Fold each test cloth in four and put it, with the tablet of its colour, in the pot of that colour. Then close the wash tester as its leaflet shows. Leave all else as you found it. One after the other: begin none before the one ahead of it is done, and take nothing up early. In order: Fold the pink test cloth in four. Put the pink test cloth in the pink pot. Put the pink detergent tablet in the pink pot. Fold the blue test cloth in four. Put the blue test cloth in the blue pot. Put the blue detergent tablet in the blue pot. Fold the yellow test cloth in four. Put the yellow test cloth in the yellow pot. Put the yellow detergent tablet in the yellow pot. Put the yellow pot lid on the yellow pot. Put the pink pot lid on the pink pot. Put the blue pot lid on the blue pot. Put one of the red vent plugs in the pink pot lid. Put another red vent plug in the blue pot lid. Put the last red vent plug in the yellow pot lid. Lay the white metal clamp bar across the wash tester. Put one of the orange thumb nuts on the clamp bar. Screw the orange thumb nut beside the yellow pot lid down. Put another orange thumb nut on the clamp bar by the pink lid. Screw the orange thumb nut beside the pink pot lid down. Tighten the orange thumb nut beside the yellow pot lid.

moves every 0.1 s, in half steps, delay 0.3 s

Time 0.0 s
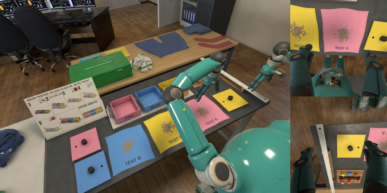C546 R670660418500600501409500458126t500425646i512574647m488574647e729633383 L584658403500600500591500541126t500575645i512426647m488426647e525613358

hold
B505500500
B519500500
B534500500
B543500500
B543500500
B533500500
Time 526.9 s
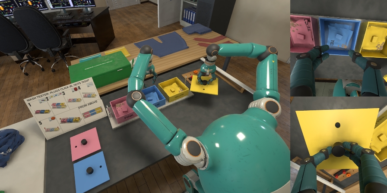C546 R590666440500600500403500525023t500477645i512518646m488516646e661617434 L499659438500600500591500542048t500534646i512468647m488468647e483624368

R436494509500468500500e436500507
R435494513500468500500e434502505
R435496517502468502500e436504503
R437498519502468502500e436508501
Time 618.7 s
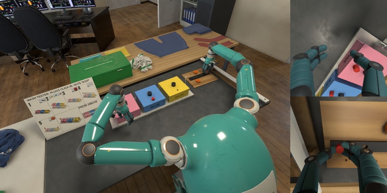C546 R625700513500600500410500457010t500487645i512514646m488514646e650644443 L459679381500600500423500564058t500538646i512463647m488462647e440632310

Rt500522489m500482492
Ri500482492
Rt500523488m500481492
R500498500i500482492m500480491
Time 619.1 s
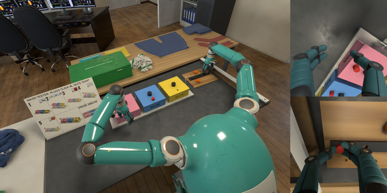C546 R625700513500600500410500457009t500487644i512513646m488514646e650644443 L459679381500600500423500564058t500538646i512463647m488462647e440632310

R500494500
R500488500
R500484500
R500480500
R500474500
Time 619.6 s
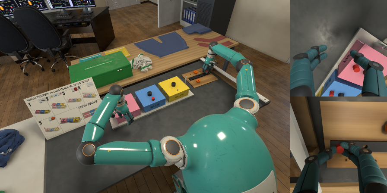C546 R625699513500600500410500457009t500487644i512512646m488514646e650644443 L459679381500600500423500564058t500538646i512463647m488462647e440632310

R498474498
R496480496
R491476488
R483462479
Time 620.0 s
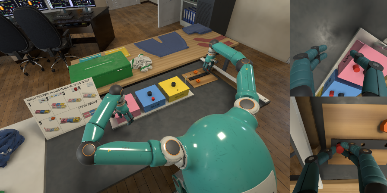C546 R625694513499600500410500457009t500487644i512513646m488514646e650642443 L459679381500600500423500564058t500538646i512463647m488462647e440632310

R477450471
R472446463
R470450459
R466456456
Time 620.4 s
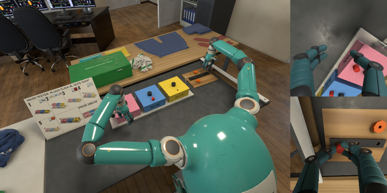C546 R623687510500600500410500457009t500487644i512513646m488514646e652639441 L459679381500600500423500564058t500538646i512463647m488462647e440632310

R464464454e513476487
R462472448e515480487
R463476444
R461480440
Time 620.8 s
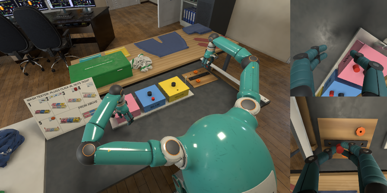C546 R616677500500600501410500457009t500487644i512513646m488514646e655634438 L459679381500600500423500564058t500538646i512463647m488462647e440632310

R459480438
R457480436
R455482436
R453486438
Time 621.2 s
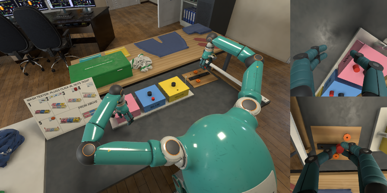C546 R607672488500600501410501457009t500487644i512513646m488514646e659632436 L459679381500600500423500564058t500538646i512463647m488462647e440632310

R451490442
R449490445e484486503
R444494451e476486507
R442496457e469490511
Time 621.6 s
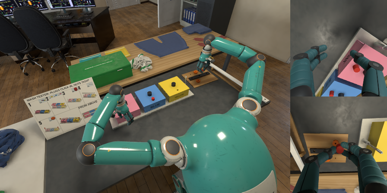C546 R598668474500600501409501457009t500487644i512513646m488514646e658630435 L459679381500600500423500564058t500538646i512463647m488462647e440632310

R438500463e463494514
R436500465e459492514
R434502465498500502500e455492514
R432502465e449492514
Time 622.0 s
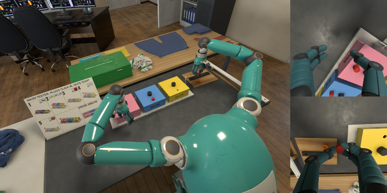C546 R585667463501600501410501457009t500487644i512513646m488514646e651628438 L459679381500600500423500564058t500538646i512463647m488462647e440632310

R432502467e445492513
R431504469e445494511
R433506471e443494509
R435510473
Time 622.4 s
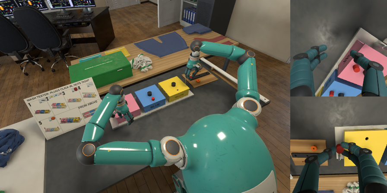C546 R571668456500600500410500457009t500487644i512513646m488514646e640626441 L459679381500600500423500564058t500538646i512463647m488462647e440632310

R437514477
R443522483
R456522490
R472516495
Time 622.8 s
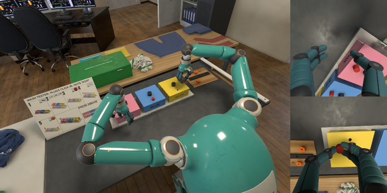C546 R556669449500600500410500457009t500487644i512513646m488514646e628625443 L459679381500600500423500564058t500538646i512463647m488462647e440631310

R486508497
R494502500
hold
R500500500
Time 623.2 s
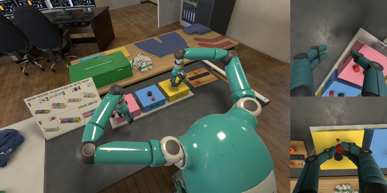C546 R548673447500600500410500457009t500487644i512513646m488514646e621627443 L459679381500600500423500564058t500538646i512463647m488462647e440632310

hold
hold
R506508496t500522489m500479490
R512516493
R516520493
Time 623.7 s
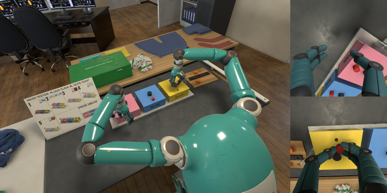C546 R547673447500600500410500457009t500487644i512513646m488514646e621627443 L459679381500600500423500564058t500538646i512463647m488462647e440632310

R514518495
R508516496
R502512498
R500510500
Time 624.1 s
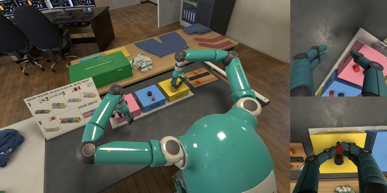C546 R550677446500600500410500457010t500487645i512513646m488514646e625629444 L459679381500600500423500564058t500538646i512463647m488462647e440632310

R500510500e498494498
R500510500e498494498
R500506500e500500500
R500506500e500506502
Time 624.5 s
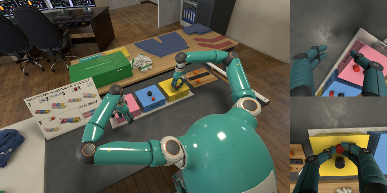C546 R550680446500600500410500457010t500487645i512513646m488514646e625629444 L459679381500600500423500564058t500538646i512463647m488462647e440632310

R500506500
hold
R500502500
hold
